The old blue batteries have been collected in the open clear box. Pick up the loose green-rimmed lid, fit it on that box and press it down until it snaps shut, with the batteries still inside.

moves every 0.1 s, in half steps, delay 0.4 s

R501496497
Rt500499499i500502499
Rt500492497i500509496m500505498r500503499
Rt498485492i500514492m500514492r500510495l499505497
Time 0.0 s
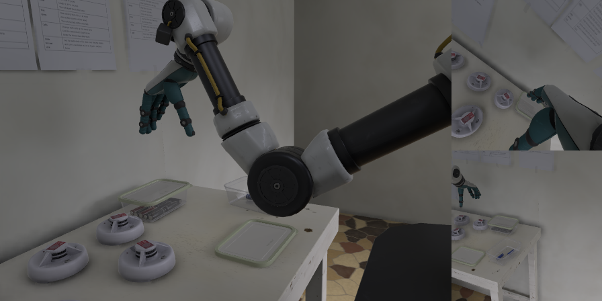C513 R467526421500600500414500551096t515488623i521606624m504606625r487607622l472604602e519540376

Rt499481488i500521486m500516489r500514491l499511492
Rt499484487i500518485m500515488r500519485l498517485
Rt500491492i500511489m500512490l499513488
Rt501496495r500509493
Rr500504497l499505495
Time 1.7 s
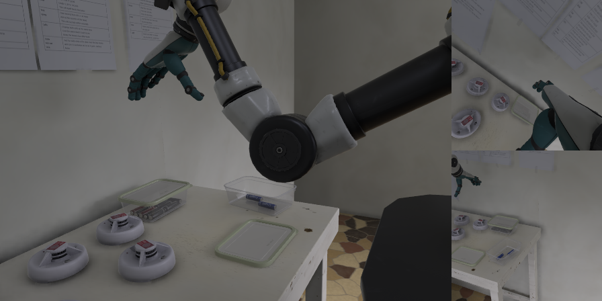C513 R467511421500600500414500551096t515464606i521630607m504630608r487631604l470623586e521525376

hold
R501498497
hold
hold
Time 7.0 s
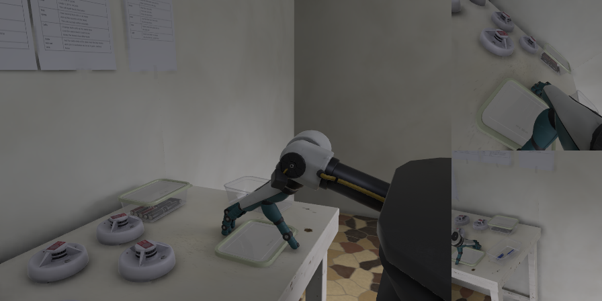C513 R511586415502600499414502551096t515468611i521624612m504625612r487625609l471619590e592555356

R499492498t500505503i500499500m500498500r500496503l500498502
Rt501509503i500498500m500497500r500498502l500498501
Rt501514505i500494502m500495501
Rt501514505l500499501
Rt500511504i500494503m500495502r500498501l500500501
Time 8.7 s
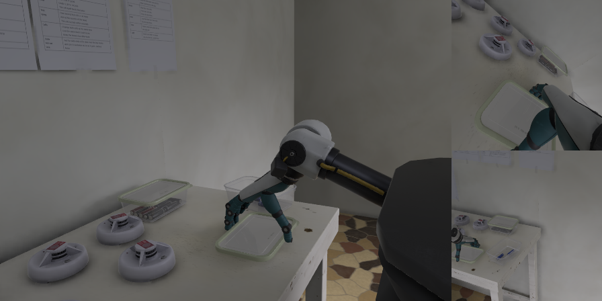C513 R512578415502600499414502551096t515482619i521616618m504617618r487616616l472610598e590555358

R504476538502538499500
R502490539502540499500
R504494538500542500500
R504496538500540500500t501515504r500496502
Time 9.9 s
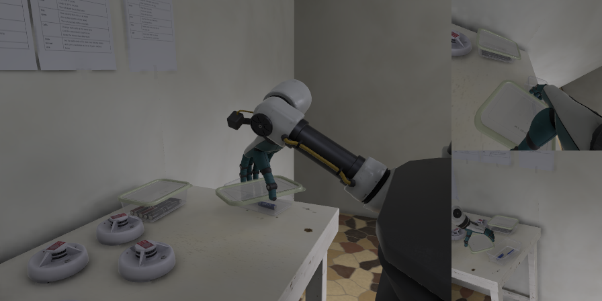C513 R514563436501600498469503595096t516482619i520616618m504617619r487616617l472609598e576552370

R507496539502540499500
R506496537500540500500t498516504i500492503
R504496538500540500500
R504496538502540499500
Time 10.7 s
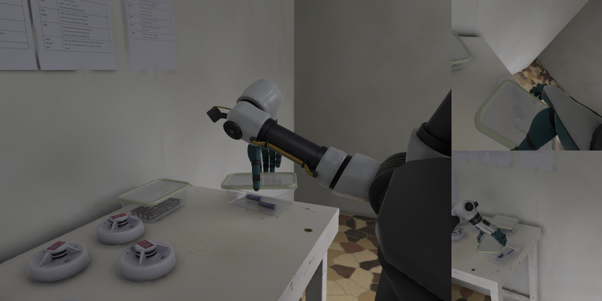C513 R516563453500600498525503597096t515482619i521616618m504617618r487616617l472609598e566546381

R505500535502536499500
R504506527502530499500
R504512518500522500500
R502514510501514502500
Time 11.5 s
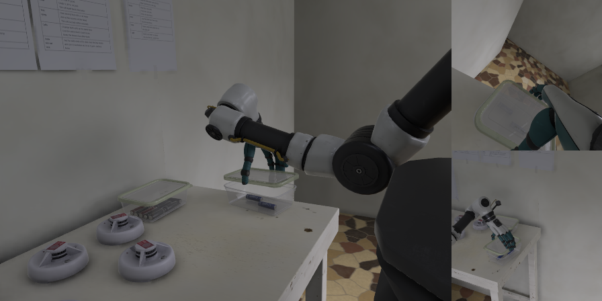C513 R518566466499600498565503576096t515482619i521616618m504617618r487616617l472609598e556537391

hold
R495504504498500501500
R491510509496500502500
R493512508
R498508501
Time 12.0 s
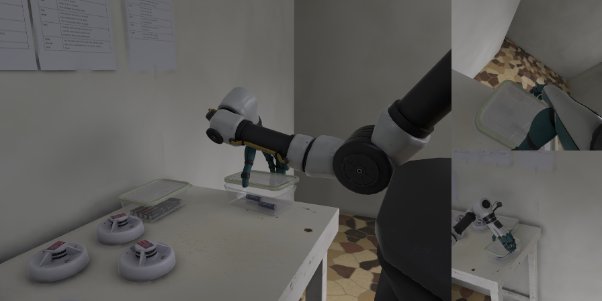C513 R518567466498600498565502576096t515483619i521616618m504617618r487616617l472609598e557537391

R503504492
R503498488
R502498486
R500498487503500501500t500517505
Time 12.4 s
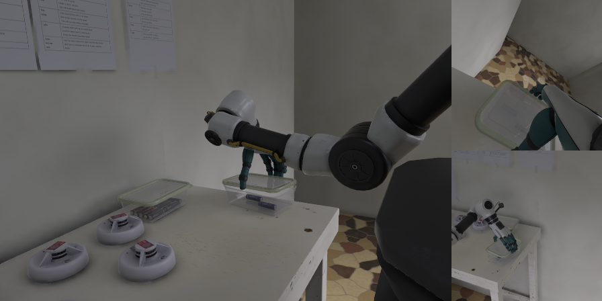C513 R516570468498600496565504576096t515483619i521616618m504617618r487616617l472609598e555536392

R499502489504500500500
R500504491507500501500
R501508493506500499500
R502506495506500499500
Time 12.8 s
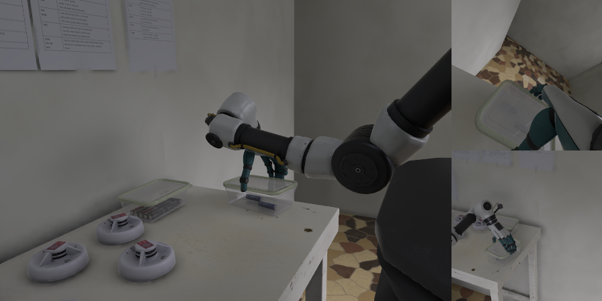C513 R517571466497600497565504576096t515482619i521616618m504617618r487616617l472609598e556537390

hold
hold
Rt499513503i501494502m500499500r501495502
Rt500504501i500498501m500499500r500498501
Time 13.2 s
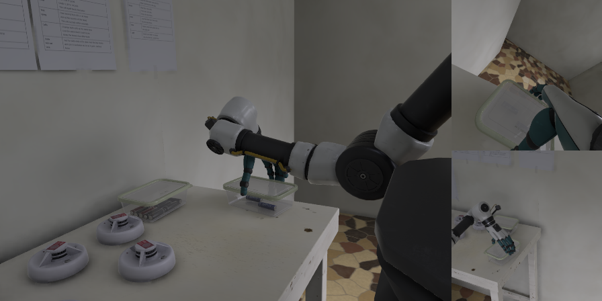C513 R517572465498600502565500576096t515482620i521616618m504617618r487616617l472609598e557539388

Rt500499499i500501499m500501499r500501499l500501499
Rt500497499i500503498m500503498r500503498l500503498
Rt503497499i500503498m500504498r500503498l500504497
R501496497t500498499m500501499
Rt498496498i499500500m500499501r500503497l500506495
Rt499496497i500500501m500499501r500502498
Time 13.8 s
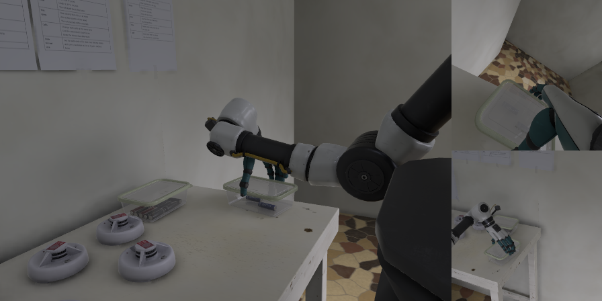C513 R517573465498600502565500576096t516481618i521617617m504618617r487617616l472610598e557539388

Rt498496498i501500500m500500501
Rt500498498i501500500m500501500
R499494498
R499488498l500499501
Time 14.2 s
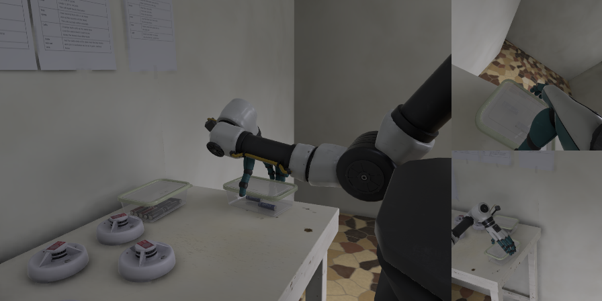C513 R517573465498600502565500576096t515477617i520619615m504620616r487621613l472616593e557539388

R499480498
R496468502498500496500
R494462505497500495500
R495472503
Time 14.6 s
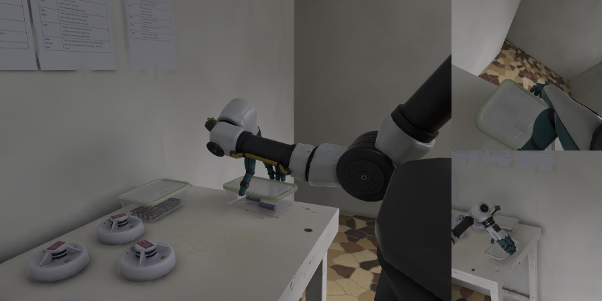C513 R517572465498600502565500576096t515474615i521620616m504620616r487621613l472618592e557539388

R499488498
hold
hold
hold
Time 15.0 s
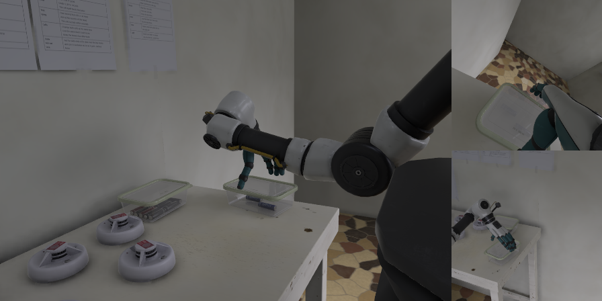C513 R516567466500600501565500576096t515474614i521620616m504620616r487621613l472617592e554536390

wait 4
Rt500507506i500488508m500488508r500488508l500489509
Rt500512508
Ri500485508m500488507r500487507l500489508
Rt500513505i500484504m500487503r500487503l501488507
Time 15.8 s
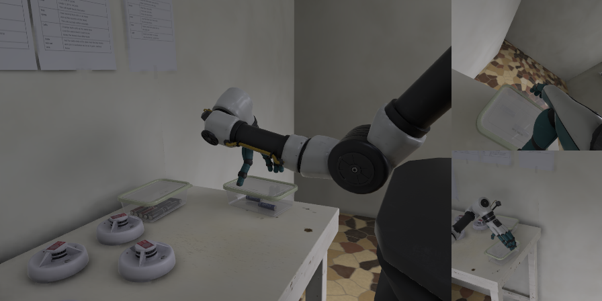C513 R516567466500600501565499576096t515474614i521620616m504620616r487621613l472617592e554536390

Rt500515503i500487502m500488501r500488501
Ri500494500m500488500r500488500l501492504
Rt500505500i500497499m500496499r500495500
Rt500504500i500497500m500496500r500496500
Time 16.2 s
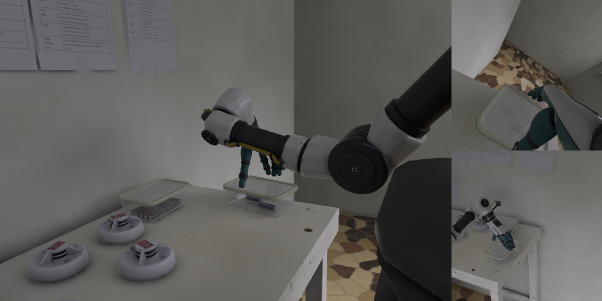C513 R516567466500600501565500576096t515485622i521605624m504607625r487607621l472605602e554536390

Rt500505500m500499500
Rt501517501i500492501m500494500
R501500497t500504500i500497500m500498500
R501506497t500496499i500502499m500500501
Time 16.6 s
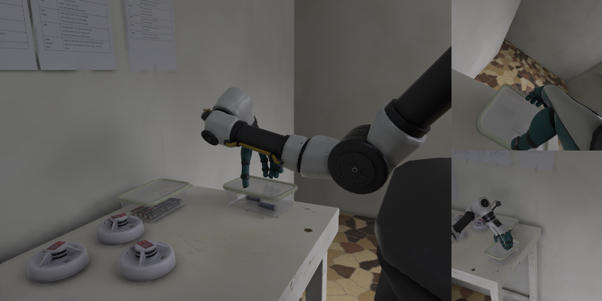C513 R516567466500600501565500576080t515499624i521593625m504594625r487594622l473595607e554536390

R503512497t500492499m500502500
R501514497i500503500
R501516497500500500500
R501520497
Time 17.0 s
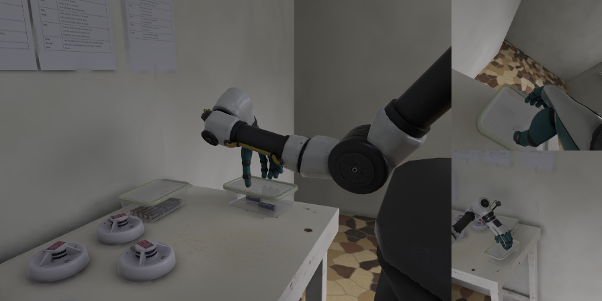C513 R516567466500600501565499576069t515506625i521589625m504591625r487593622l473595607e554536390

R501526497t500499500
R500532496m500501501
R500538496
R499540494m500502502
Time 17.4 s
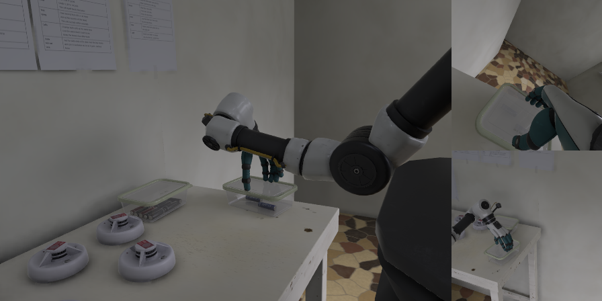C513 R516569466500600501565499576075t515502624i521593625m504591624r487593622l473595607e555537389

R499542494t501500501
Rm501503502
hold
Rt502501501m501504503
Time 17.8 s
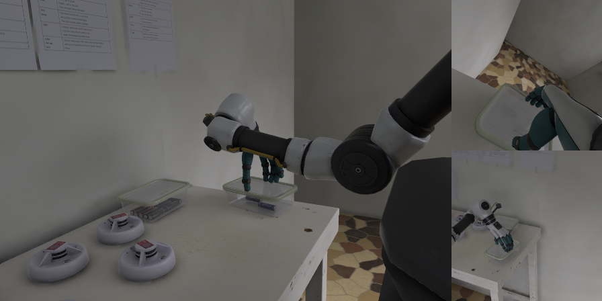C513 R516570466499600502565499576076t514501624i521592625m504591624r487593622l473595607e555536390

Rm501505503
R498540492
R498534492i500502500m501506502
R498520492t502499500i499500500m501504501
R498496492t501505500i500496500m501500500
R499466494t501512500i500492500m500498500
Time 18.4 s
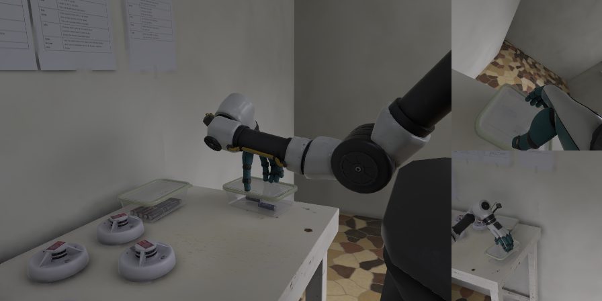C513 R516570467499600502565499576075t514501625i521592626m503590625r487593622l473595607e555536390

R498438496t501518500i500490500m500495500
R496420500t500495499i500504500m500502500
R494420505
R491424513
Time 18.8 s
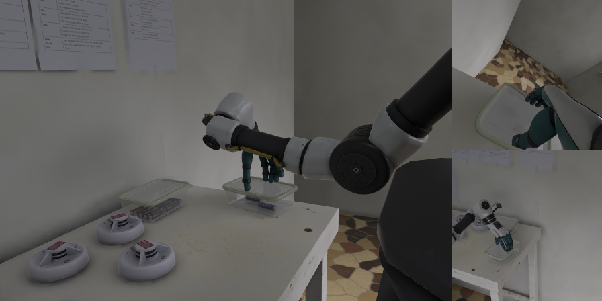C513 R516568466500600500565500576068t515506625i521588626m504591625r487593622l473595607e555537390

R487436519
R484450523
R488466517
R492476510
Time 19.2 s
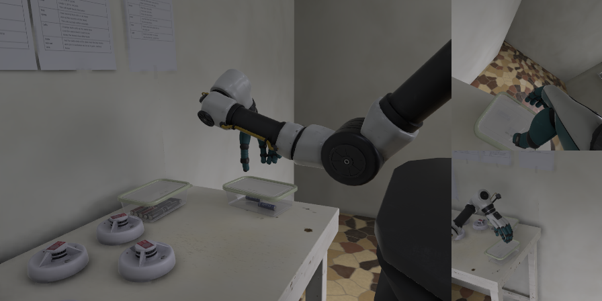C513 R515553468500600501565499576074t515503624i521592626m504592625r487593622l473595607e551532394

R497488503
hold
hold
hold
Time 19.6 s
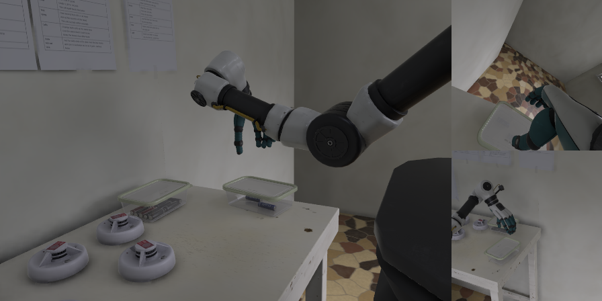C513 R512546472500600500565500576076t515502624i521592626m504592625r487593622l473595607e547526397

hold
hold
hold
hold
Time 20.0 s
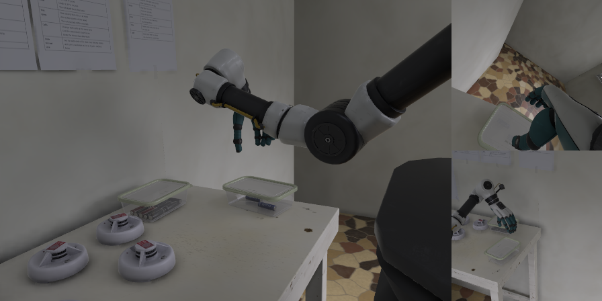C513 R512545472500600500565500576076t515502624i521592626m504592625r487593622l473595607e546525397

hold
hold
hold
hold
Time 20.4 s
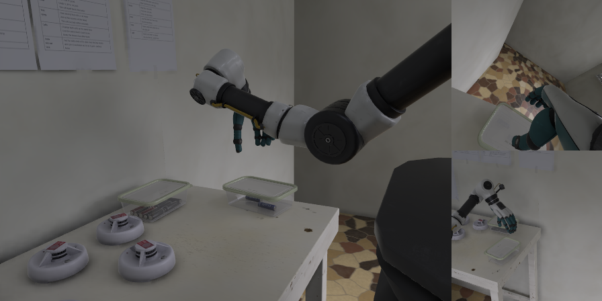C513 R512545472500600500565500576076t515502624i521592626m504592625r487593622l473595607e546526397

hold
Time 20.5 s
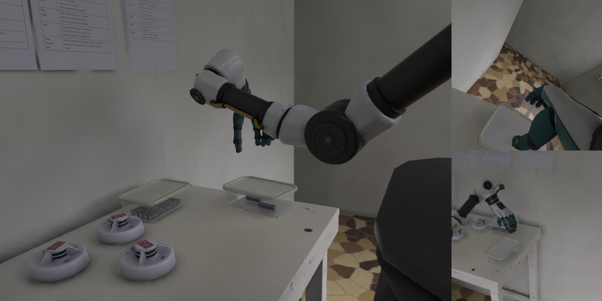C513 R512545472500600500565500576076t515502624i521592626m504592625r487593622l473595607e546526397

hold
hold
hold
hold
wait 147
done
